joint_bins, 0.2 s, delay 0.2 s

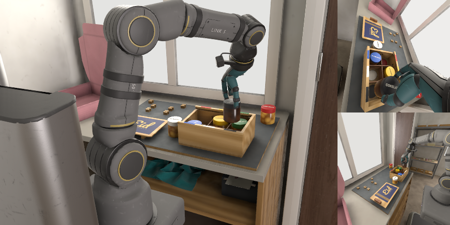R joints 20 7 -11 97 25 69 -79, 422 -142 156, -18 -15 -97, 74 63 -24, 29, tips 12 11 104, 13 68 105, 5 38 52. Torso joints 472. Base. Camera -398 -376 500, 81 43 -40, 45 -89 -6

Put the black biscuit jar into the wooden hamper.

128 128 128 127 127 128 128 43 128 128 128 128 128 128 128 128 128 128 128 128 128
